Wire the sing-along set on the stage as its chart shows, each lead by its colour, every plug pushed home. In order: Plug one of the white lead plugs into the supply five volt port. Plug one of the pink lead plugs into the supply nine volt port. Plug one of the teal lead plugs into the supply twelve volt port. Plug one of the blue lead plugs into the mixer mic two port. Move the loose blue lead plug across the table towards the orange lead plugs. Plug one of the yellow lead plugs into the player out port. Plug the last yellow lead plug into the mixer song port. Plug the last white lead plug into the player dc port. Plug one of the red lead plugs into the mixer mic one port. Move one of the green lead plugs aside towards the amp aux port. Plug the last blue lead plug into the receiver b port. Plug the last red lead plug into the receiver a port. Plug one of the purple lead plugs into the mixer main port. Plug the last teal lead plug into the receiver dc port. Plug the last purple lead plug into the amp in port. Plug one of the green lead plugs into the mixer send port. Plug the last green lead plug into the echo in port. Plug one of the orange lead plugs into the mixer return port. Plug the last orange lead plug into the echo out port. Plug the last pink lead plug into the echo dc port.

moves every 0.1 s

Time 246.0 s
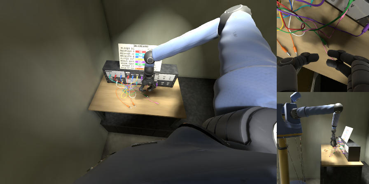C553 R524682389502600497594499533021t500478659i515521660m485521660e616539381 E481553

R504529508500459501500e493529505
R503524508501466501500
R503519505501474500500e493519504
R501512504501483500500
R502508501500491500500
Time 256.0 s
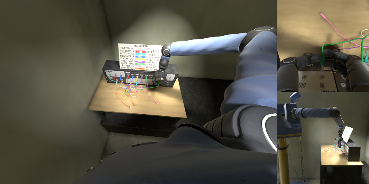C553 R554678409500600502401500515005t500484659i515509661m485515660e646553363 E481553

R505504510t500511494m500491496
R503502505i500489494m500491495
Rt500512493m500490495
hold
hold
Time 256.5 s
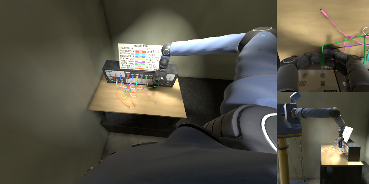C553 R555679412501600503401500515005t500484659i515509661m485515660e645554363 E481553

Rt500513492i500488493
Rm500489494
R502502503
R502503506500499501500t500511493i500490494m500491495
R501503507500498501500t500509495i500492495m500493496
R501502507t500506497i500493497m500495498
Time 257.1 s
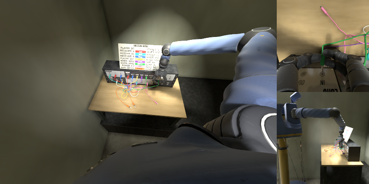C553 R555680415500600503401499514005t500484659i515509661m485515660e645554363 E481553

R502501506
R502500506
R502500507
R502500508
R503500508
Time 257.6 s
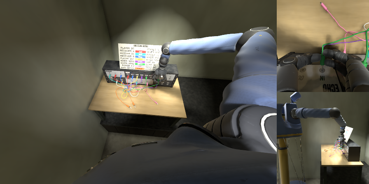C553 R555680419500600503401499514005t500484659i515509662m485515661e644554364 E481553

R503500509t500505497i500495497m500497498
R502500506
hold
hold
R502500505e492495507
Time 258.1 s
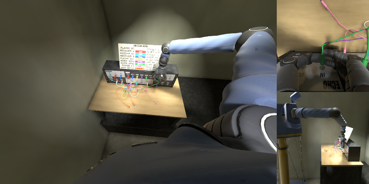C553 R556679421500600503401499514006t500484659i515509662m485515660e643554365 E481553

R502499509
R502499512
R503501512
R503501511
R503501510
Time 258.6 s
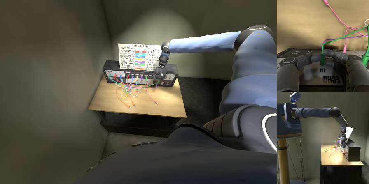C553 R556679425500600504401499512005t500484659i515509661m485514660e642553367 E481553

R502501510
hold
R502501509499503500500
hold
R502501508t500504498
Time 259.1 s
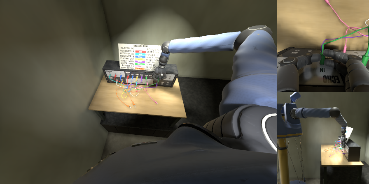C553 R556679426500600505401499511005t500484659i515509661m485514660e642553367 E481553

R502501504499502500500t500502498i500499498m500500499
R501500500500501500500t500497499i500506499m500504500
R501500499t500494500i500511499m500506500
R501500499499501501500t500494501i500511500m500507501
Rt500496500i500507500m500507501
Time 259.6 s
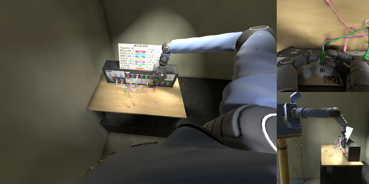C553 R556679424499600505401499510018t500478659i515520660m485518659e643553365 E481553

R501498499m500507501
R501491496
R500483489
R499478472m500500501
R496477456500498499500m500498500
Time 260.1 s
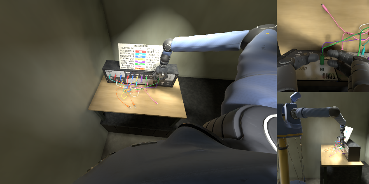C553 R555671416499600505401499511023t500477658i515521660m485524661e646551362 E481553

R489483450500486499500
R482492454499472499500m500498499
R475500465499461499500e485493512
R472505476499454499500m500499500e477492518
R472507482499452500500e477494518
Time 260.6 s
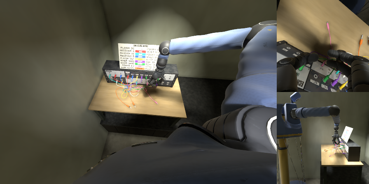C553 R543668398498600505413501451022t500477658i515521660m485521660e645548363 E481553

R472507482499451500500
R473506482499452500500
R473507481500451500500e473499519
R473505482500451500500e469497520
R472505482500452500500e466496521
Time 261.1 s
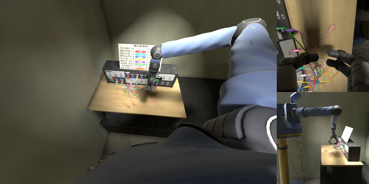C553 R528672388497600501484501401022t500477658i515521660m485521660e634548371 E481553

R472506482500452500500e464496521
R472507482500451500500
R472507482500451500500
R472506482500451500500e459498520
R473505482500452500500e457495519
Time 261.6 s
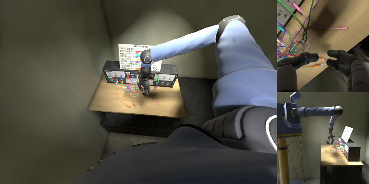C553 R512676379498600498567500426022t500477658i515521660m485521660e618548380 E481553

R472506482500451500500e457498518
R473511482500451500500e455501518
R474517483500452500500e452503517
R474525485501454501500e451509515
R477533486500457501500e453517513
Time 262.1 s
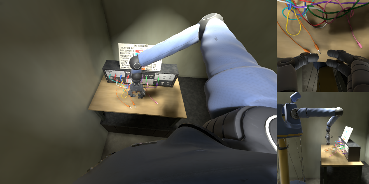C553 R498682371500600498600500504022t500477658i515521660m485521660e597546389 E481553

R481530490500464501500e459514511
R486526493501472501500
R492522494501482501500
R497511496500490500500
R500505498
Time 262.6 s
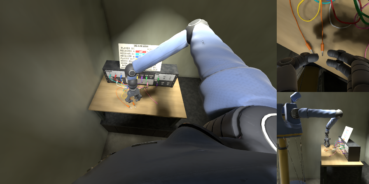C553 R492694367501600498591500541022t500477658i515521660m485521660e585554391 E481553

hold
hold
hold
R500508502500499500500
R498518504499497500500
R497531506498497500500
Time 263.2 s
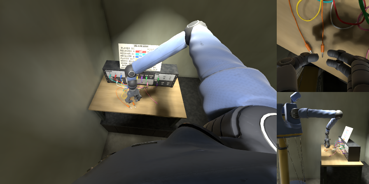C553 R491698368502600497590500543022t500477658i515521660m485521660e583556392 E481553

R496539507498497500500
R498537505499497500500
R500529501
R501518499500500500500
R502509499e487505501
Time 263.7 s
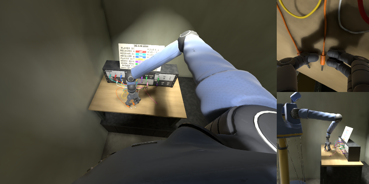C553 R490713370502600495589500546022t500477658i515521660m485521660e579567392 E481553

Re490498502
hold
hold
R501502500i500501502
Rt500504501i500497502m500496500
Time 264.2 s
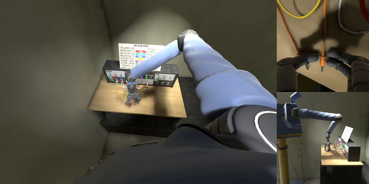C553 R490714370502600495589500546021t500477658i515520659m485521660e578566392 E481553

Rt500505500m500495500
Ri500496501m500495500
Rt500504500i500496501m500495500
Ri500496501m500495500
Rt500498500i500496501m500501500
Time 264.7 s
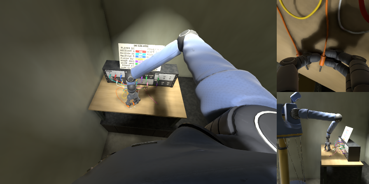C553 R490714371502600495589500546010t500483658i515516659m485515660e578566392 E481553

Ri500499501
Rt500507496i500496498m500493496
Rt500515492i500490495m500486493
Rt500520488i500486492m500482490
Ri500486493m500483491
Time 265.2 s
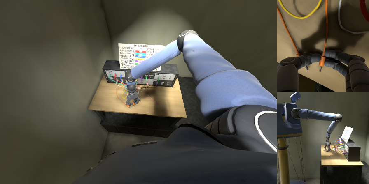C553 R490714370502600495589500546006t500485657i515513658m485513659e578566392 E481553

Rt500518489i500486493
Rm500483491
Rt500518489
Ri500485493m500482491
R501500499
R502493499500503500500
R504484500500507500500
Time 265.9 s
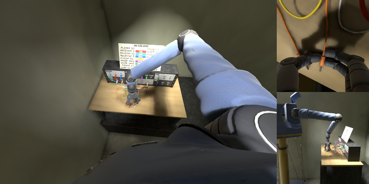C553 R490713370503600495590500544005t500485657i515512659m485513660e578566392 E481553

R507469501500512500500t500519488i500485492m500482490
R510459499500519499500
R512454501500530498500
R513457503499538497500e514480498
R514467505499543497500e515486497
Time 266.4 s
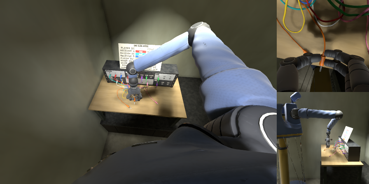C553 R494695371502600495599499510005t500485657i515512659m485513660e590556390 E481553

R514479505498545497500e513493498
R514487505498546498500e513498497
R514489505498546498500
R513486506497546498500
R513489505497545498500
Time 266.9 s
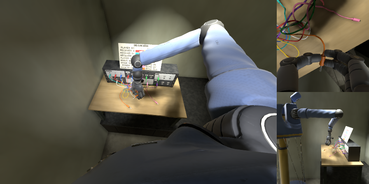C553 R501683374499599490569493428005t500485657i515512659m485513660e603554387 E481553

R514489505497545499500e519503493
R514489505497545500500e523502491
R514489505497546500500e524502490
R515490506497546501500e527503488
R517489509497545501500e529503486
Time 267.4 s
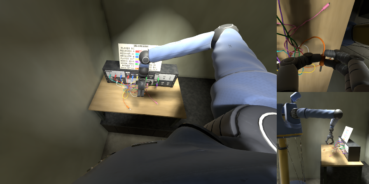C553 R506678376492599489501489401005t500485657i515512659m485513660e619556380 E481553

R520491512497545502500e530503484
R523492515497546502500e532501482
R527495517497546503500e532502480
R530495520498546503500
R532496524499544503500
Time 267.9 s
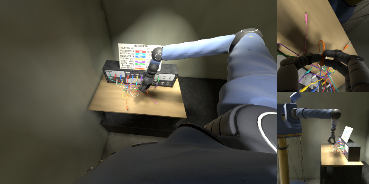C553 R519673386480598497422482440005t500485657i515512659m485513660e640557367 E481553

R533500530499543503500
R532504536500540503500e519503484
R527510540500530502500e508502493
R519514540500518501500e497504502
R512516535500508500500e492504507
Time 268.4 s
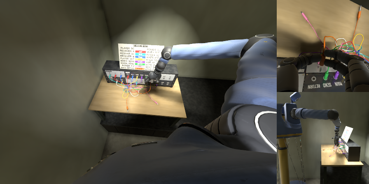C553 R533676405478597508402478496005t500485657i515512659m485513660e649560360 E481553

R507514527501502500500
R505510519
R504506510
R503503503
hold
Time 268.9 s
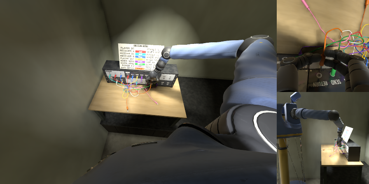C553 R535680414478597509402478497005t500485657i515512659m485513660e648561361 E481553

R501501500
hold
hold
hold
R502500502502502500500
R502500505503504500500
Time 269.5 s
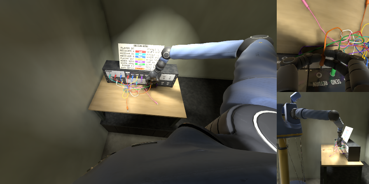C553 R535680415478597511402478498005t500485657i515512659m485513660e648561361 E481553

R501501506503503500500
R501501506
R502501506
R502500506
R502500507
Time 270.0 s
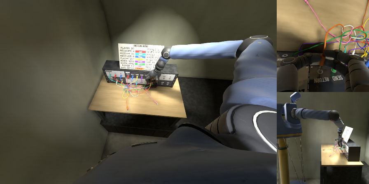C553 R535680418479597514402479500005t500485657i515512659m485513660e647561361 E481553

R502500508
R502500509
R502500509
hold
hold
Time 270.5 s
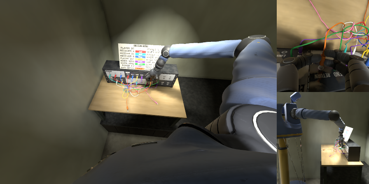C553 R536680422479597513402479500005t500485658i515512659m485513660e646561362 E481553

hold
R502500505
R502500509
R502500511
R502500512500501500500
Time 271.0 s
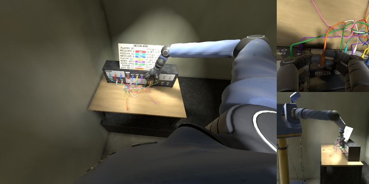C553 R536680425479597513402479500005t500485658i515512659m485513660e645562363 E481553

R502500511
R502500509
R502500507
hold
hold
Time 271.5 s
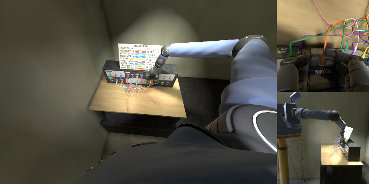C553 R536680427479597513402479501005t500485658i515512659m485513660e644562364 E481553

R502500503t500517489i500487493m500483491e495496504
R502500499t500508495i500495497m500493495e495495504
R501500499t500497500i500505500m500503499e495497504
Rt500493501i500509501m500507499
R501500499t500493502i500509502m500508500
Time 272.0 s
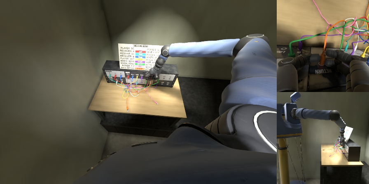C553 R536680426479597514402479501012t500481658i515516659m485516660e645561363 E481553

R502499497t500494501i500505501m500506500
R503493494t500498500m500502500
R504485488500500499500
R500478474500501494500t500501500
R495476460500500489500
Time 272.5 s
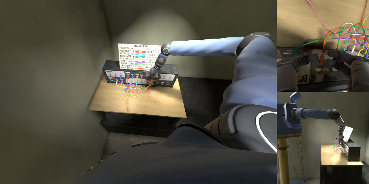C553 R536673419484598514401484502022t500477659i515521660m485522660e646558362 E481553

R487481452500492486500e468484524
R481489451500482485500
R477498460499470490500
R475504469498460495500
R476507475498455498500e479500514
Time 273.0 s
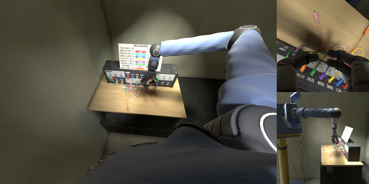C553 R525670398495599511411500454021t500477659i515521660m485522660e635554371 E481553

R475506475499454499500e477497515
R475506476499455499500
R474506476498455499500
R473505477499454499500
R474507477499455499500
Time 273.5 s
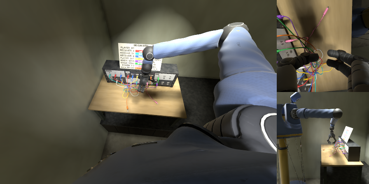C553 R511672386492600503475501403021t500477659i515521660m485522660e624553377 E481553

R475507477500455499500e461496518
R475506476500455499500
R474506476500455499500
R474507476500456499500e453498518
R474506477501456499500
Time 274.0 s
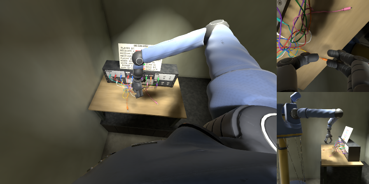C553 R496676373495600497554500416021t500477659i515521660m485522660e606553385 E481553

R474506476501455499500
R474509476501455499500
R474515475501455499500
R475524475501457500500
R477530476501461500500e445513508
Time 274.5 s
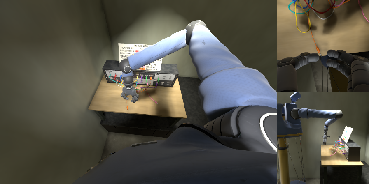C553 R484682362499600497596500474021t500477659i515521660m485522660e583555392 E481553

R482531479501469500500e452514506
R487526485501477501500e463513503
R493519489501486501500
R497510494501492501500
R500505497
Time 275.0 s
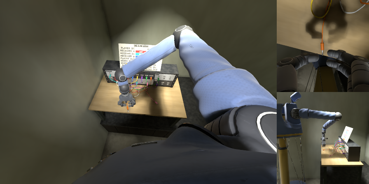C553 R477694354501600498599500513021t500477659i515521660m485522660e570561393 E481553

hold
hold
hold
R500509503499498500500
R499519506498496500500
R498531509497495500500
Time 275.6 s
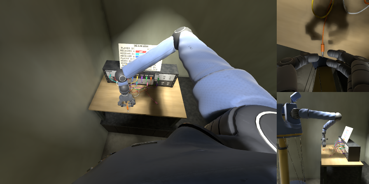C553 R476698356501600497599500516021t500477659i515521660m485522660e569564393 E481553

R498539510497494500500
R499538507498495500500
R500529503e485517498
R501517500
R502509499
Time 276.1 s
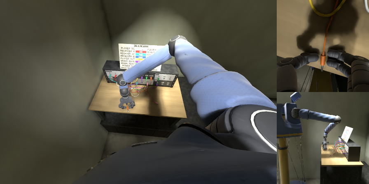C553 R475714359502600493598500522021t500477659i515521660m485522660e566574392 E481553

hold
hold
hold
Rt500504500i500497501m500495500
hold
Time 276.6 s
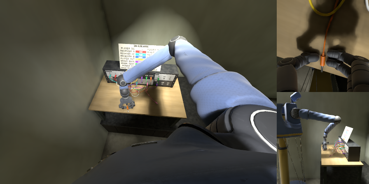C553 R475714359501600494598500522017t500480658i515519659m485519660e566574392 E481553

hold
Rt500503501i500497502m500495501
Ri500497502
Rt500503500i500497501m500499500
Rt500498500i500496501m500501499
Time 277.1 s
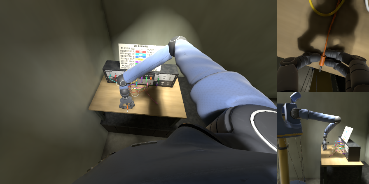C553 R475714359501600494598500522010t500483658i515515659m485515661e566574392 E481553

Rt500497500i500496501
R501503499
Ri500497501
Ri500497501
Rt500500501i500502501
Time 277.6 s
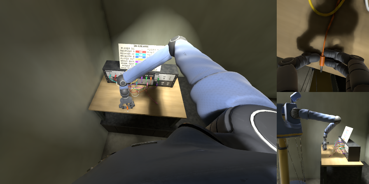C553 R475715359501600494598500522010t500481658i515511659m485516660e566574392 E481553

Rt500508497i500497499m500494498
Rt500515492i500491495m500488494
Rt500520488i500485492m500484491
Rm500484491
Ri500485493
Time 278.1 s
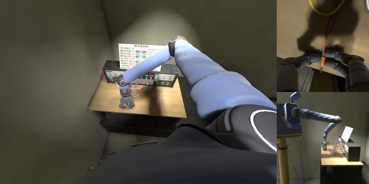C553 R475715359501600494598500522005t500485657i515511658m485514659e566574392 E481553

hold
Rt500518489
Rm500484491
hold
R502499500500501500500
R503492501500503500500
R505481502500507500500i500484492m500483491
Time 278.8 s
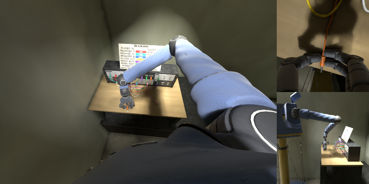C553 R476712359501600494598500519005t500485657i515511659m485514659e567574392 E481553

R508470504500511500500
R512461506500519500500
R515456508500529499500e516475501
R517459509500537498500
R518469508499542498500
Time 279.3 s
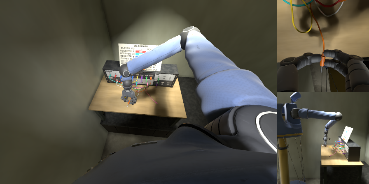C553 R482692363500600494595499470005t500485657i515511659m485514660e579562392 E481553

R518479508499545498500
R518486508499545498500e517497497
R518489507498546498500e516497497
R518489507498546498500
R518489507498546499500
